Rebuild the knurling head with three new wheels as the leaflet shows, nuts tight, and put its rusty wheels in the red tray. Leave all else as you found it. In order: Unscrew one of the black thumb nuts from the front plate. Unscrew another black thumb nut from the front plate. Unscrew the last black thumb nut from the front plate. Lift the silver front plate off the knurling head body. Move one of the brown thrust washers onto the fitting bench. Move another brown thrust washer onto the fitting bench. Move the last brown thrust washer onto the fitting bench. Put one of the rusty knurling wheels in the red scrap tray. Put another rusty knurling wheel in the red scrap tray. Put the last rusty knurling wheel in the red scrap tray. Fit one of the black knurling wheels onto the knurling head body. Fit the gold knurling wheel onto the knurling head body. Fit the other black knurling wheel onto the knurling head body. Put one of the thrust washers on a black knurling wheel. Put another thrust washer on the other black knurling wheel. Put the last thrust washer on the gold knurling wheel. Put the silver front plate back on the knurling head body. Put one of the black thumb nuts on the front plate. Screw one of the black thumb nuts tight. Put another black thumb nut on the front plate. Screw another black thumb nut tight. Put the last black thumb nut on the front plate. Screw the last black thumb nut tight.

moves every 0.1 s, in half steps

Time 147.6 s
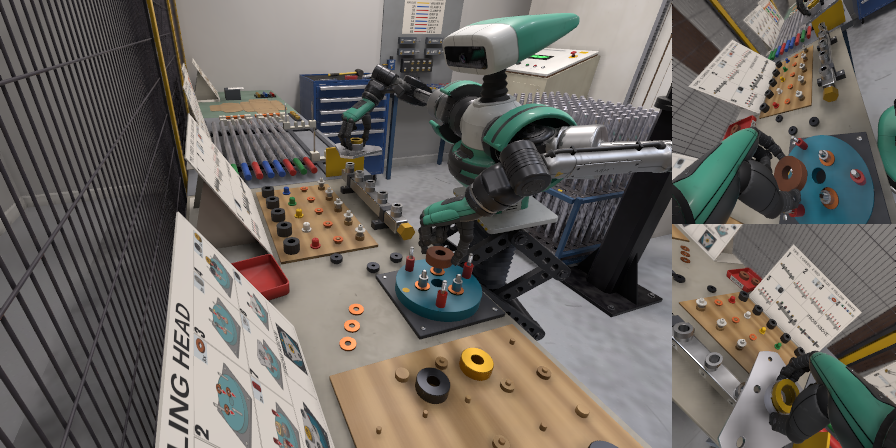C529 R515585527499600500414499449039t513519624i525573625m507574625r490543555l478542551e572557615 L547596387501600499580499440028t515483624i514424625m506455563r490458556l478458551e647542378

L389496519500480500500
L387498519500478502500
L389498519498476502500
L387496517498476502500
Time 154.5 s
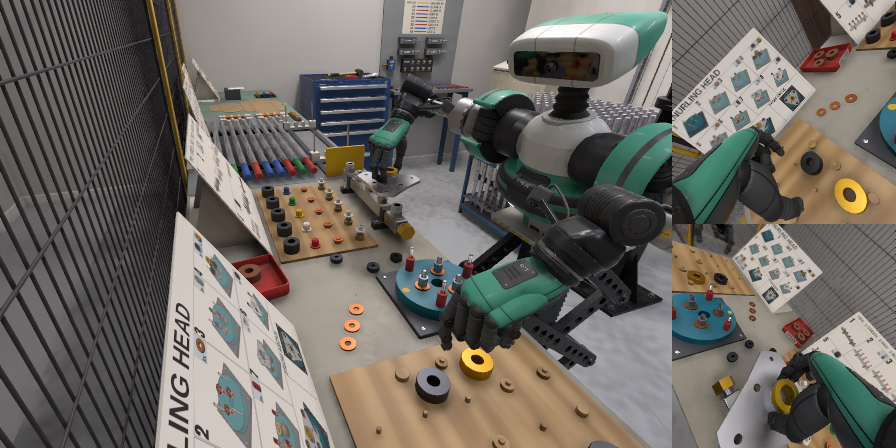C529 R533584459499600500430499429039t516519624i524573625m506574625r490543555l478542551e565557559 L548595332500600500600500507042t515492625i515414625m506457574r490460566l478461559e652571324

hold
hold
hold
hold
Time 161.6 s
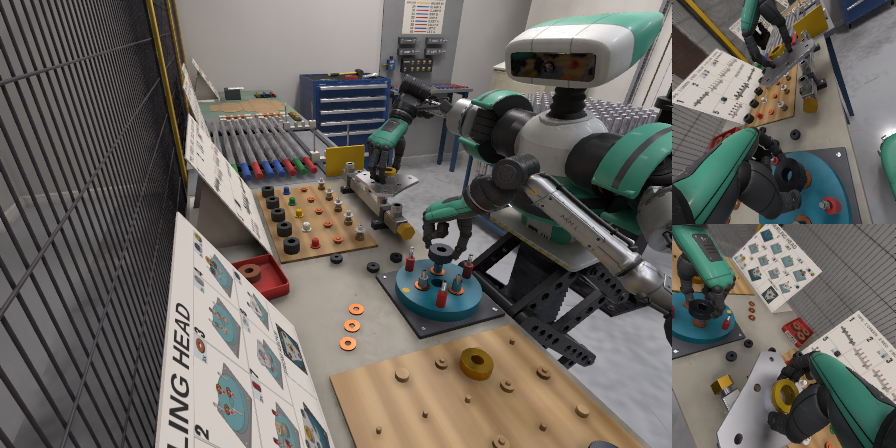C529 R532585460499600499430499429039t515519624i524573625m506574625r490543555l478542551e565557559 L554603402501600500575499434029t515483624i514425625m506455562r490457556l478458551e626588330

L502512500
L502502500
hold
hold
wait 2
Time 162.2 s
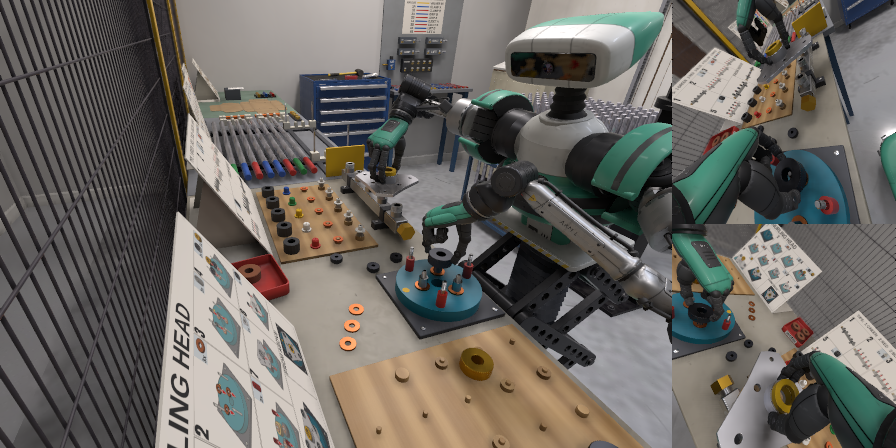C529 R532585460499600499430499429039t515519624i524573625m506574625r490543555l478542551e565557559 L554605401501600500575499434029t515483624i514425625m506455562r490457556l478458551e627588330

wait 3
L500500502500498500500
L500504502
L500508504
Rt502533490i498482495 L502508502e508496498
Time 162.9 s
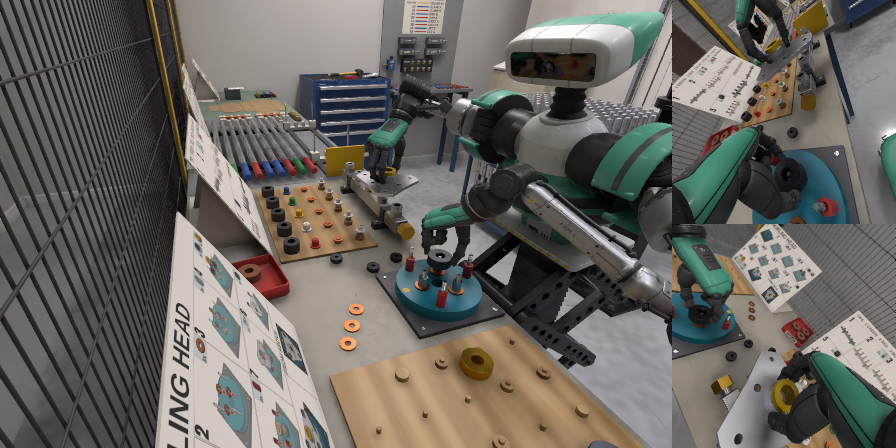C529 R532585460499600499430499429039t515519624i524573625m506574625r490543555l478542551e565557559 L554607402501600500576499435029t515483624i514425625m506455562r490457556l478458551e627588330

L502510500
L502510498
L500512500
L500510500
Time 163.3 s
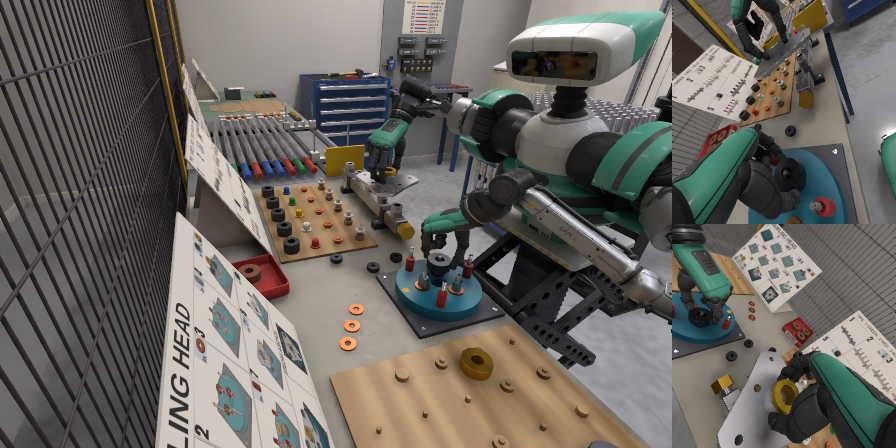C529 R532585460499600499430499429039t515519624i524573625m506574625r490543555l478542551e565556559 L554609402501600500576499435028t515483624i514425625m506455562r490457556l478458551e629588330

L500510500
L502508500
L502506500
L500506500t501490499i502511499
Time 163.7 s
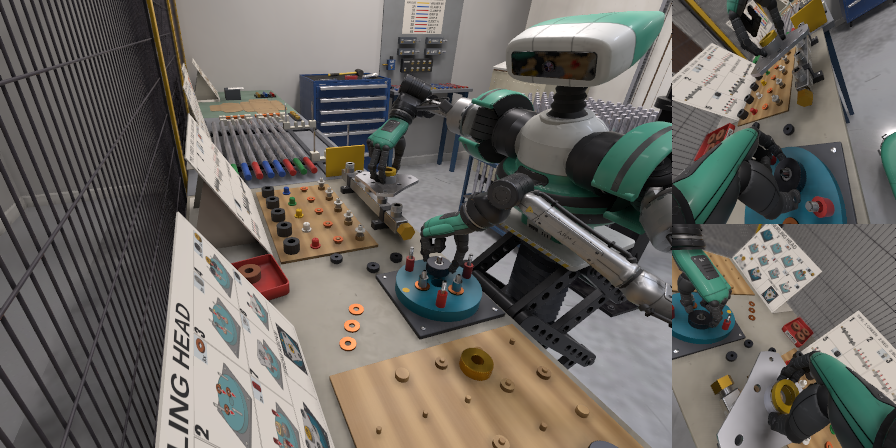C529 R532585460499600499430499429039t515519624i524573625m506574625r490543555l478542551e565556559 L554611402501600500576499435029t515483624i514425625m506455562r490457556l478458551e630589330

Lt500501500i500501500
Li500499500
Lt500501500i500498500
Lt500501500i500498500
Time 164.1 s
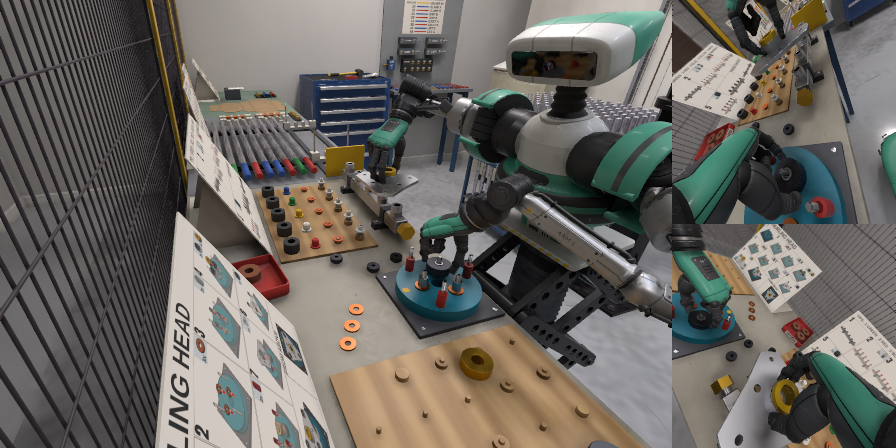C529 R532585460499600499430499429039t515519624i524573625m506574625r490543555l478542551e565556559 L554611402501600500576499435033t515486624i514422625m506455562r490457556l478458551e630589330

L502500500t500502500i500498500
Lt500505500i500494500m500501504r500502504l500502503
Lt500504500m500502507r500501504
Lt500502500m500502507r500502507l501502506
Lm500500506l501500504
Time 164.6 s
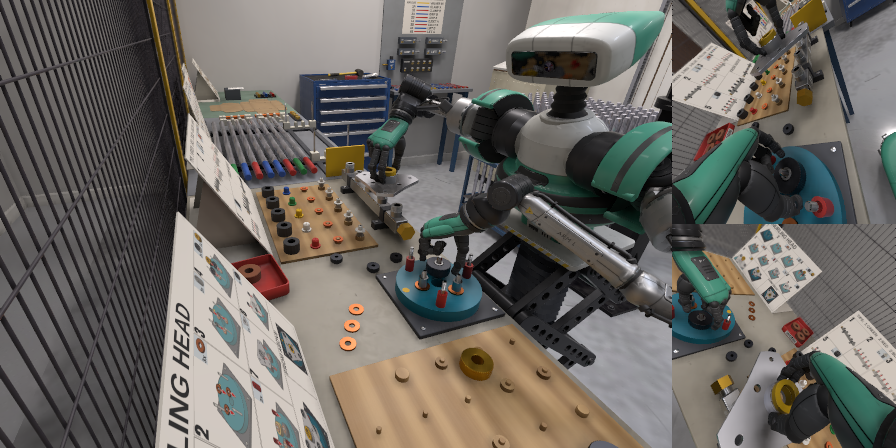C529 R532585460499600499430499429039t515519624i524573625m506574625r490543555l478542551e565556559 L554612402501600500576499435038t515490624i514417625m506457570r490459562l478461556e630589330

Lm500500505r500500503l500500502
Lr500500502l500500502
Lr500500502
hold
Lr500500501l500500501
L500496500t500503500i500497500
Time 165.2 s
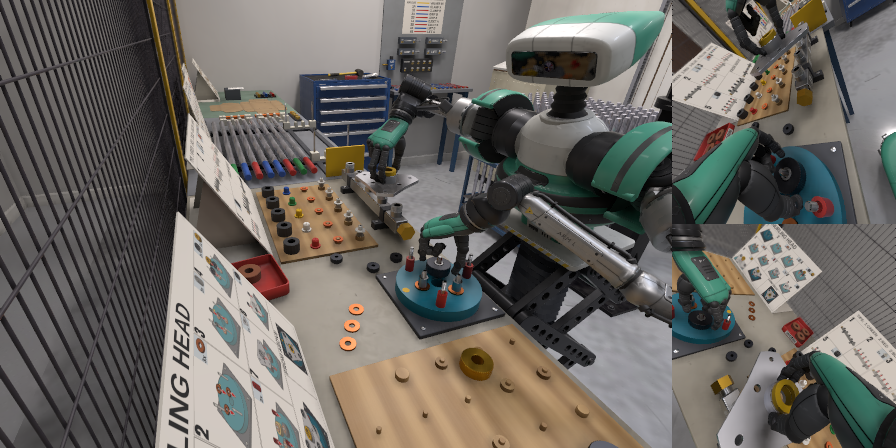C529 R532585460499600499430499429039t515519624i524573625m506574625r490543555l478542551e565556559 L554612402501600500576499435038t515490624i514417625m506457574r490459565l478460558e630589330

L500480500
L502458496l501500501
L503440478500498500500
L504436456500496500500
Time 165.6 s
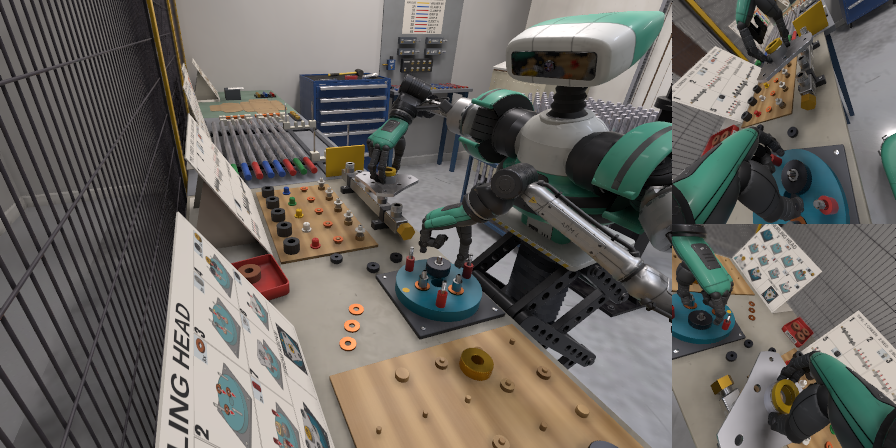C529 R532585460499600499430499429039t515519624i524573625m506574625r490543555l478542551e565556559 L554605400501600500576499435042t515493624i514414625m506457574r490459566l479461559e628587330

L506452424500492500500
L507474398500492500500i501500500
L509490383500490500500
L508496381500490500500
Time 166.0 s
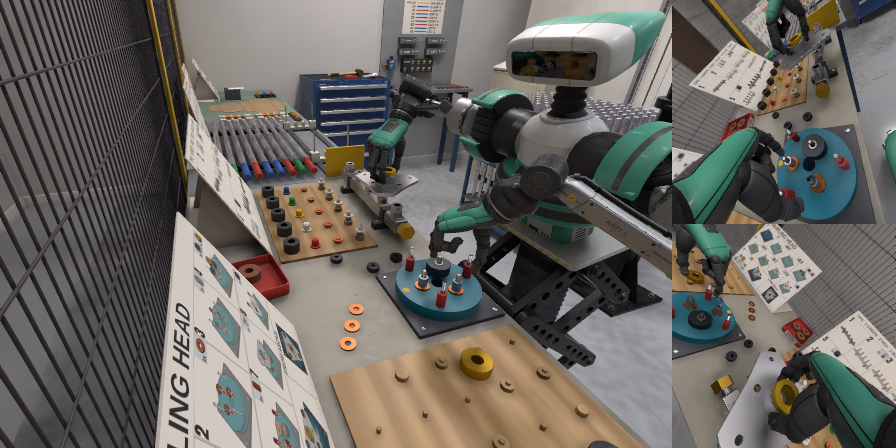C529 R532585460499600499430499429039t515519624i524573625m506574625r490543555l478542551e565556559 L555598382500600500579500439043t515493624i515414625m506457574r490459566l479461560e641579325

L506500382500488498500
L506502382500488498500
L507512386500490500500
L507526394500492500500
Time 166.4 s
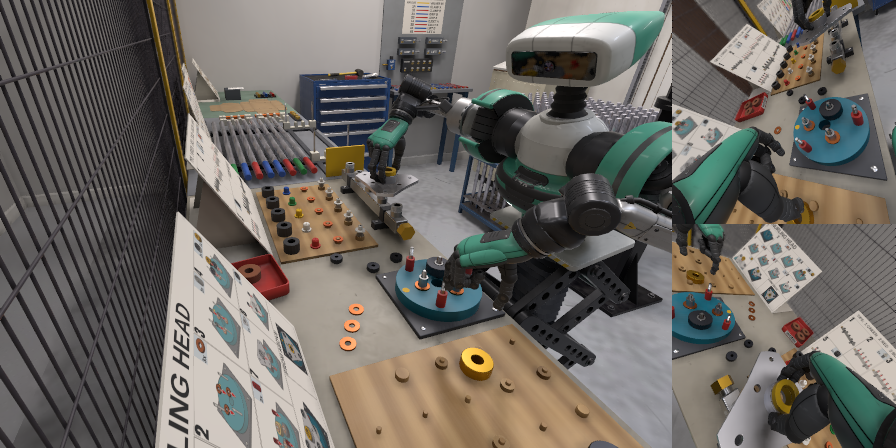C529 R532585460499600499430499429039t515519624i524573625m506574625r490543555l478542551e565556559 L557598361501600501584500445043t515493624i515414625m506457574r490459566l479461560e655570324

L504546422500494500500
Rt504533490i497482495m501484495 L502560452500494500500
L501558480
L502544492
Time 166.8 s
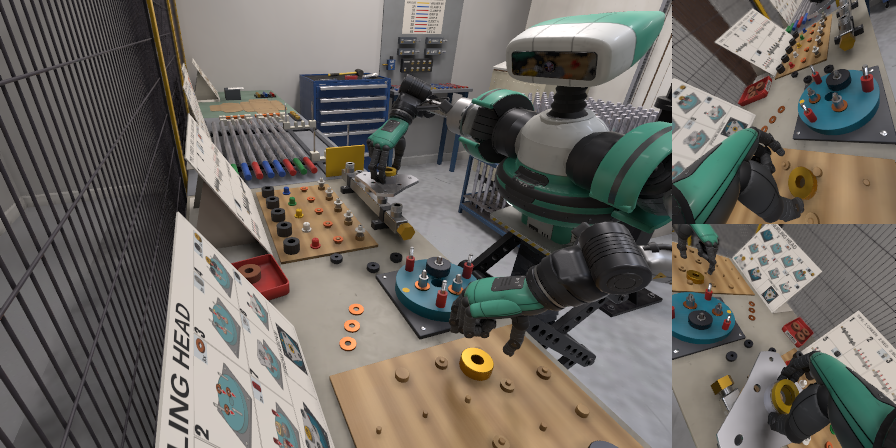C529 R532585460499600499430499429039t515519624i523573625m507574625r490543555l478542551e565556559 L557609346501600501586500449043t515493624i515414625m506457574r490459566l479461560e660567325

L502522500
hold
L500500502
hold
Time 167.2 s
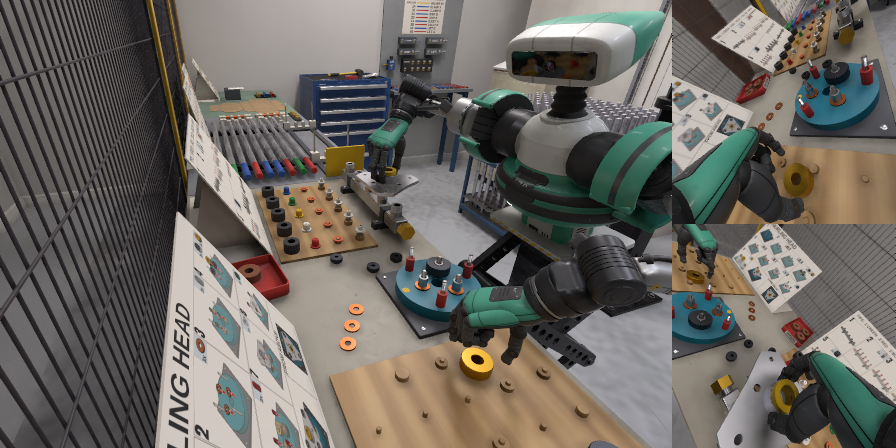C529 R532585460499600499430499429039t515519624i523573625m507574625r490543555l478542551e565556559 L557612346501600501586500449043t515493624i515414625m506457574r490459566l479461560e660567325

hold
hold
L504514496
L506530494
L506538496
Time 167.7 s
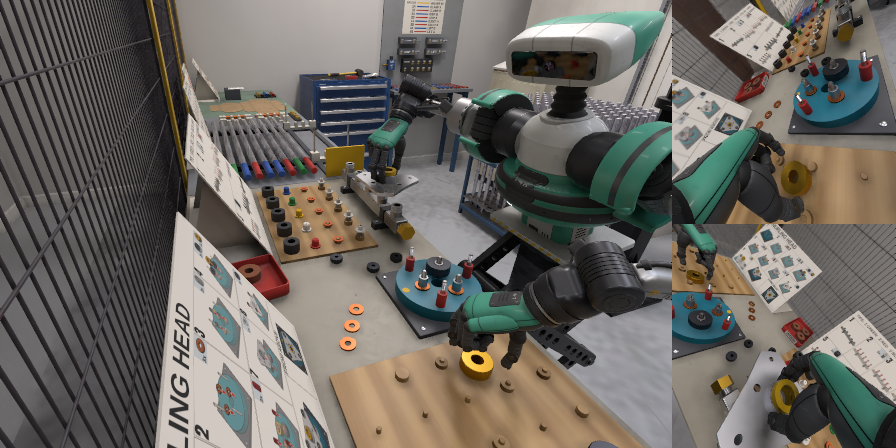C529 R532585460499600499430499429039t515519624i523573625m507574625r490543555l478542551e565556559 L558615346501600500586500449043t515493624i515414625m506457574r490459566l479461560e660566325

L502530498
L500518500
hold
hold
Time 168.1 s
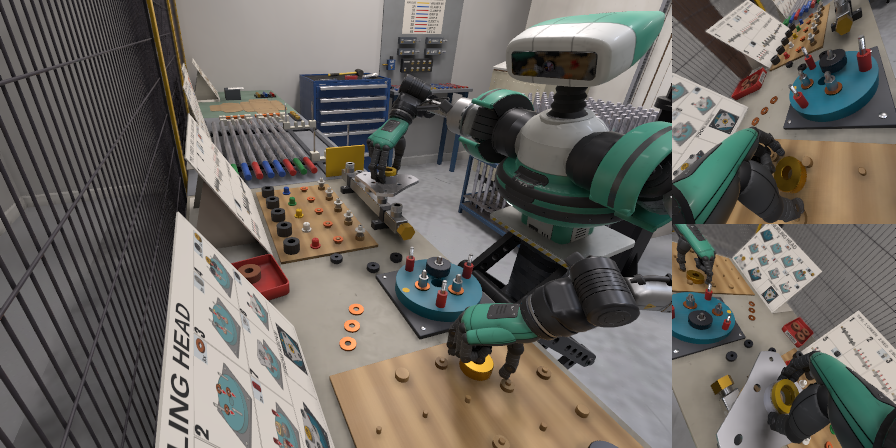C529 R532585460499600499430499429039t515519624i523573625m507574625r490543555l478542551e565556559 L558619345501600500586500449043t515494624i515414625m506457574r490459566l479461560e661567325

Lt500497500i499503500
Lt501492500i500509500
Lt501488500i500512500
Lt500488500i500510500
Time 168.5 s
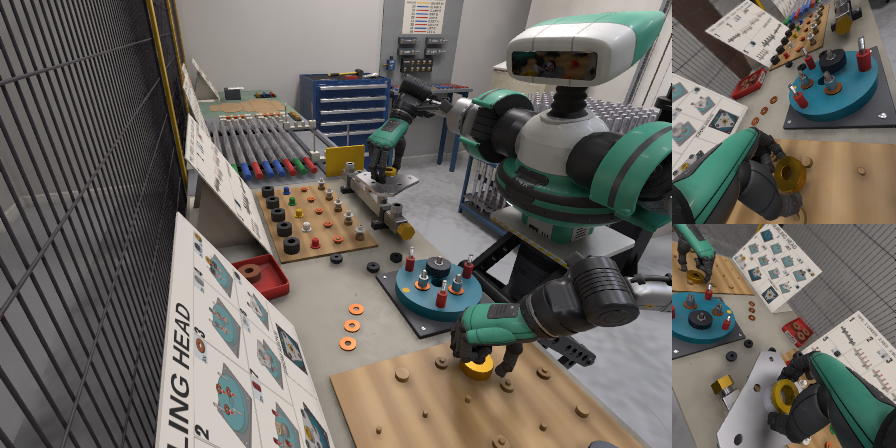C529 R532585460499600499430499429039t515519624i523573625m507574625r490543555l478542551e565556559 L558620345501600500586500449030t515485624i515423625m506457574r490459566l479461560e661567325

Lt500495500i500501500
Lt500499500i501505500l500500499
Lt501491499i502512498m500500497r500500497l500500497
Lt501483497i502520496
Lm500500497r500500497l501500497
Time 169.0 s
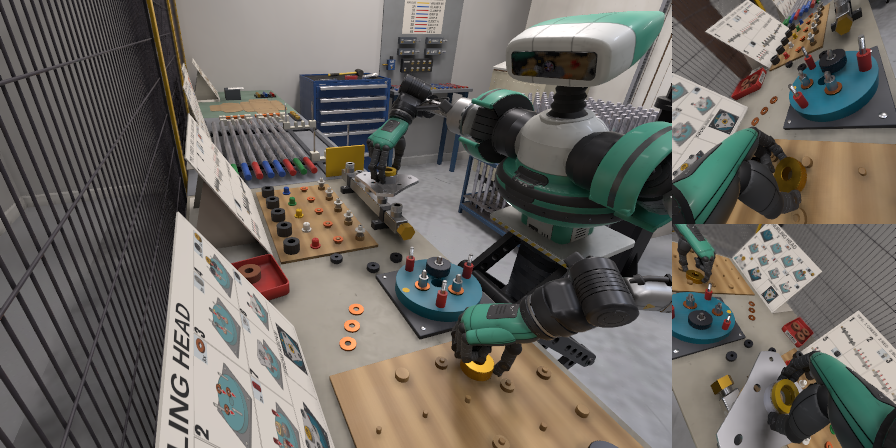C529 R532585460499600499430499429039t515519624i523573625m507574625r490543555l478542551e565556559 L558620345501600500586500449028t515484624i515425625m506457571r490459563l479460557e661567325

Lt501479496i502522495m500500497r500500497
Lm500500497l501499498
Lm500500497r500500497l500500498
Lm500500497l500500498
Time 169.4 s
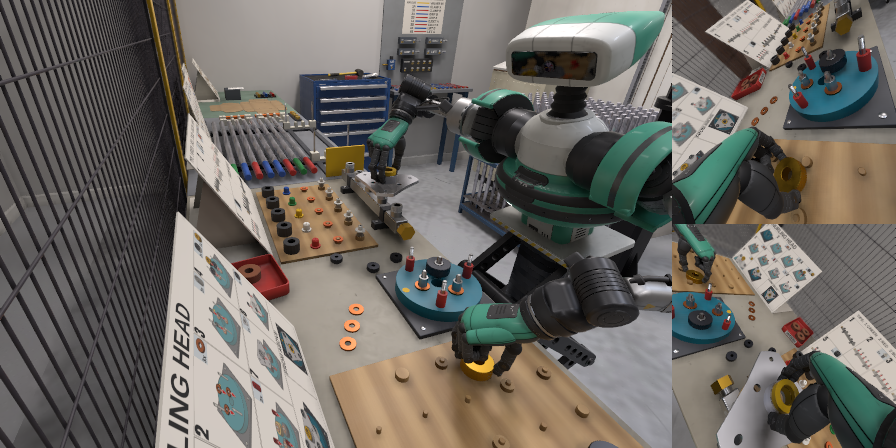C529 R532585460499600499430499429039t515519624i523573625m507574625r490543555l478542551e565556559 L558620345501600500586500449027t515484624i515426625m506457567r490460560l479460554e661567325

Lm500500497r500499497l500500498
L502492500
L502476500m500499498l500499498
L500452502t502479496i502521495m500499498r499499498
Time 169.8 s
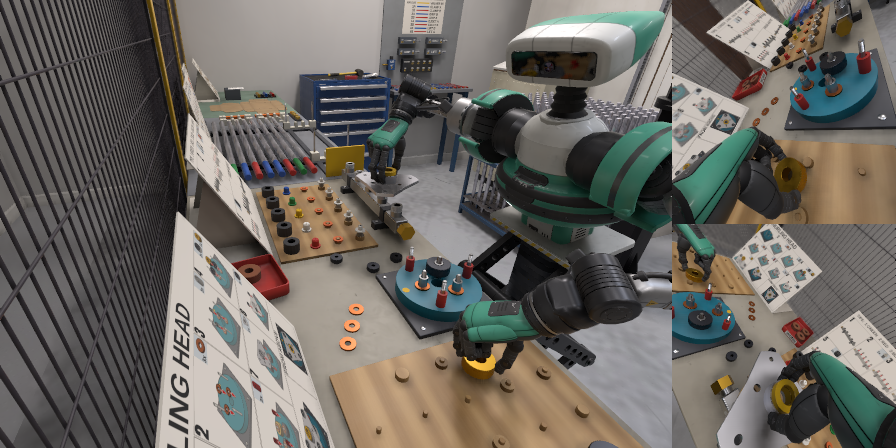C529 R532585460499600499430499429039t515519624i523573625m507574625r490543555l478542551e565556559 L558617345501600500586500449028t515484624i515426625m506456564r490459557l479459552e661566325

L498430506500502500500
L495414520498506500500
L490406539498508500500
L481420561500510500500e444540495
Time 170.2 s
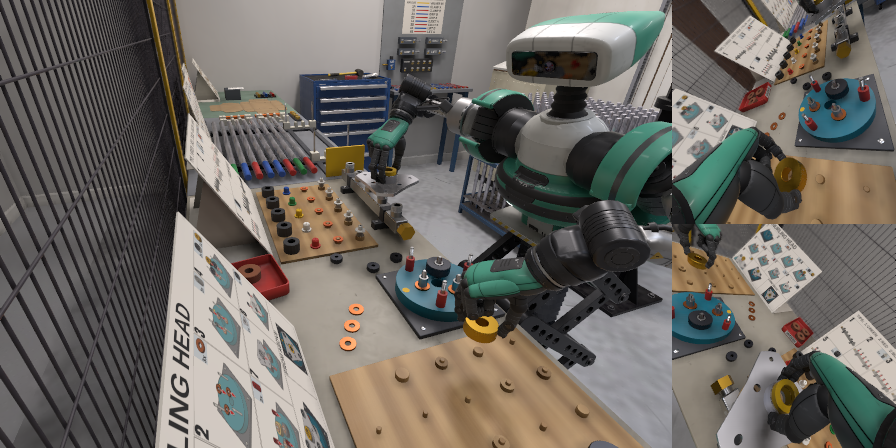C529 R532585460499600499430499429039t515519624i523573625m507574625r490543555l478542551e565556559 L556600351500600500584500446028t516484624i514426625m506456563r490458556l478459551e657569324

L472446585500510500500
L467474602500512500500
L465488610500512500500
L465496610500510500500
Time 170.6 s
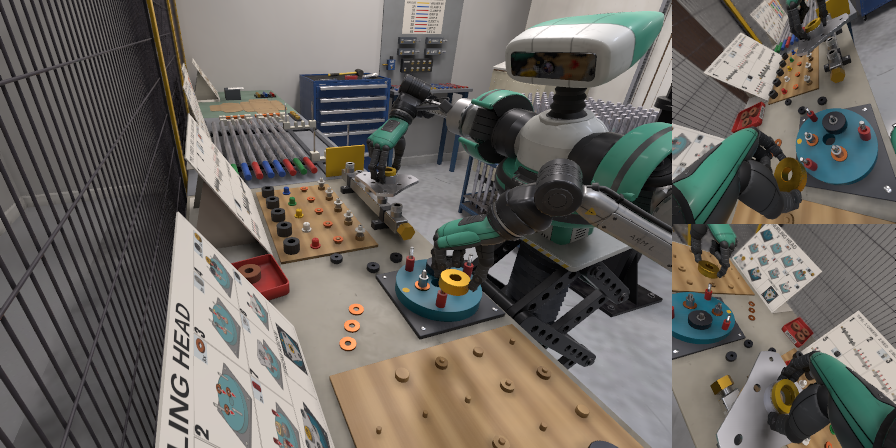C529 R532585460499600499430499429039t515519624i523573625m507574625r490543555l478542551e565557559 L550595371501600500579499439028t516484624i514426625m506456563r490458556l478459551e641578325

L465502610500510502500
L470514593500508502500t500479496m500499499r500499500l500499500
L479532569
L490540539502502500500
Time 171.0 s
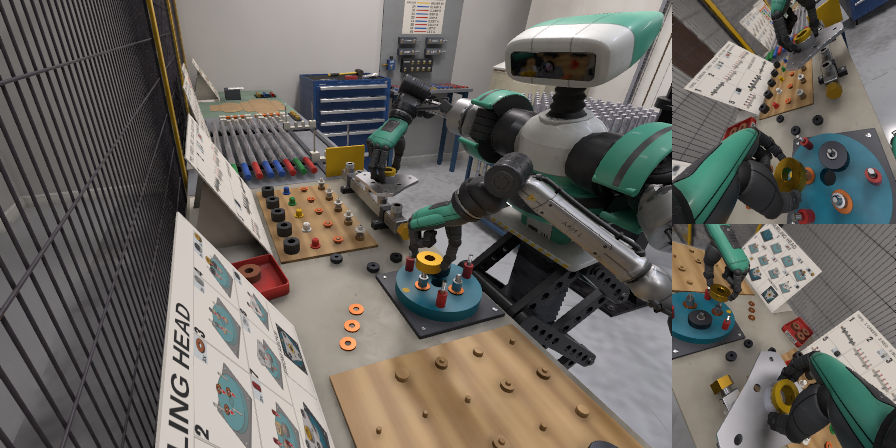C529 R532585460499600499430499429039t515519624i523573625m507574625r490543555l478542551e565557559 L544600388501600500576499436029t516484624i514426625m506455562r490457556l478458551e626585330

L497540516
L500528504
hold
hold
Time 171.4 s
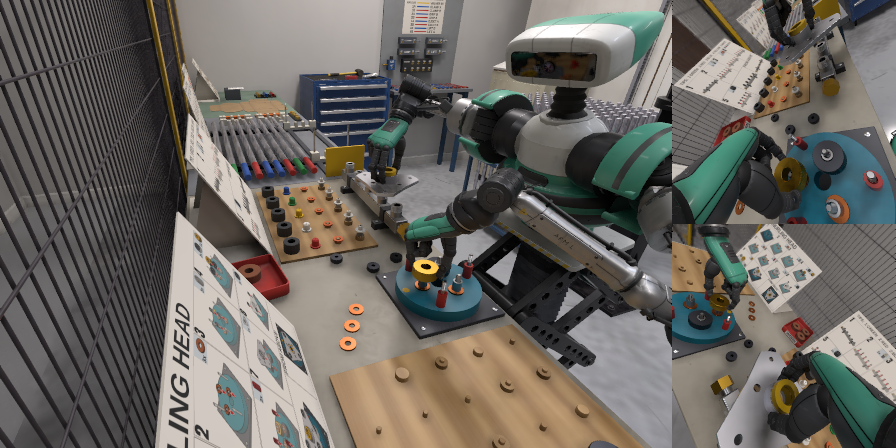C529 R532585460499600499430499429039t515519624i523573625m507574625r490543555l478542551e565557559 L544605389501600500576500435029t515484624i514426625m506455562r490457556l478458551e626588330

hold
hold
L500500500
L500500502
L500504502
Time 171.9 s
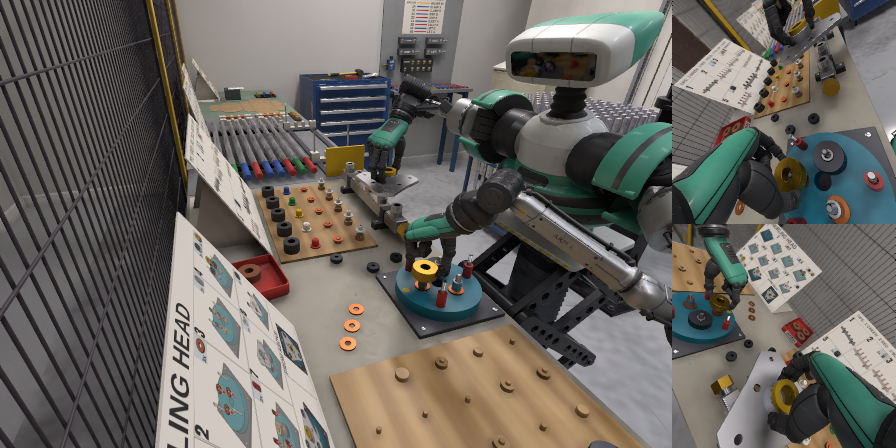C529 R532585460499600499430499429039t515519624i523573625m507574625r490543555l478542551e565557559 L544605389501600501576500435029t515484624i514426625m506455562r490457556l478458551e626588330

L502506502
L502510502
L502510500
L500510500t499479496
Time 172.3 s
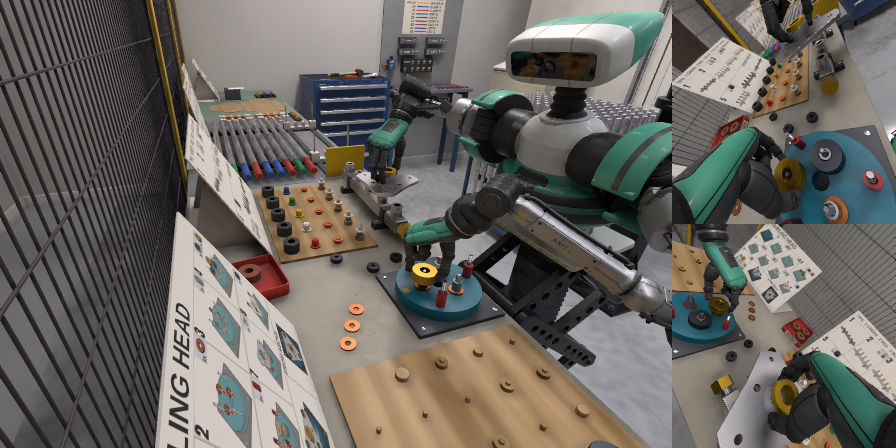C529 R532585460499600499430499429039t515519624i523573625m507574625r490543555l478542551e565557559 L544608389501600500576500435029t515484624i514426625m506455562r490457556l478458551e627588330

L500510500
Ri498483496m499484495 L500510502
L502510500
L502508500
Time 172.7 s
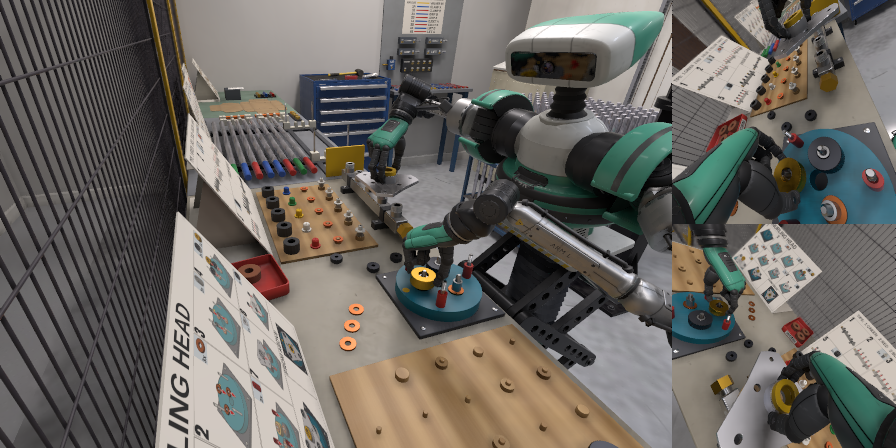C529 R532585460499600499430499429039t515519624i523573625m506574625r490543555l478542551e565557559 L544610390501600501576500435029t514484624i514426625m506455562r490457556l478458551e628589331

L502506500
L502506500t501489498i502511498
Lt501500500i500501500
Lt500501500i500499500
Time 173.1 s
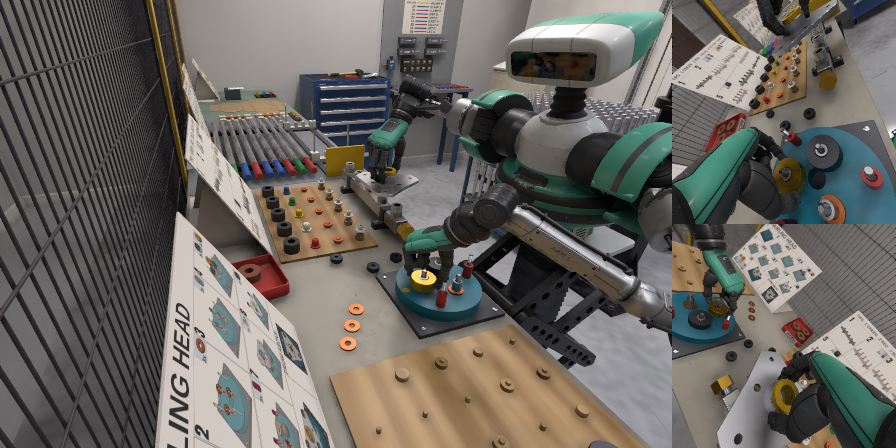C529 R532585460499600499430499429039t515519624i523573625m506574625r490543555l478542551e565557559 L544612389501600500576500435031t514485624i514425625m506455562r490457556l478458551e629590331

Lt500501500i500498500
L500498500t500501500i500498500
Lt500502500i500498500
Lt500506500i500493500m500501504r500501502l501502502
Lt501504500m500502507r500502506l500501502
Lt501502500m500502507l501502505
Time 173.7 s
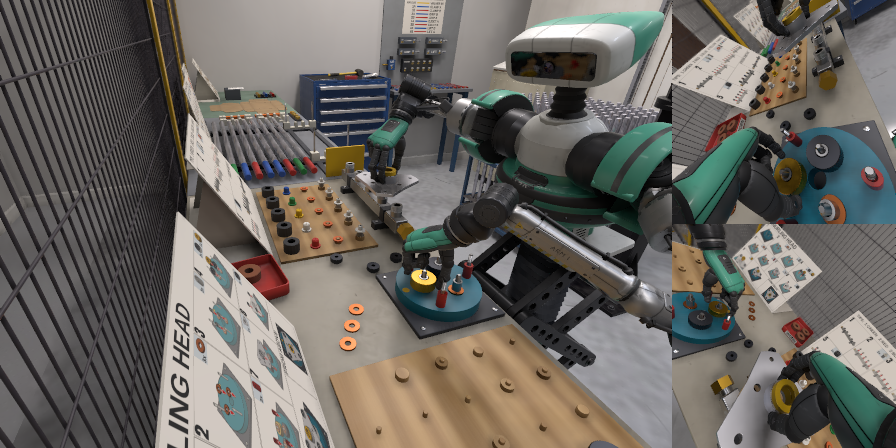C529 R532585460499600499430499429039t515519624i523573625m506574625r490543555l478542551e565557559 L544612389501600500576500435039t514491624i514418625m506456566r490459559l478459553e628590331

Lt501499500m500500506l500501504
Lm500500505r500500502
Lr500500502l500500502
Lr500500502
